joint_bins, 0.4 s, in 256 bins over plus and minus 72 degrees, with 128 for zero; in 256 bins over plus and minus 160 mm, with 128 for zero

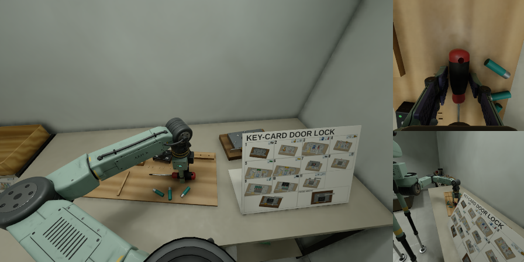R joints -66 88 90 128 -89 -91 38, 604 10 790, 0 0 -100, -99 17 0, 39. Torso joints 621. Base. Camera 239 -9 1358, 74 -8 -66, -10 -99 0

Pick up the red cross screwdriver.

128 128 128 128 128 128 128 62 128 128 128 128
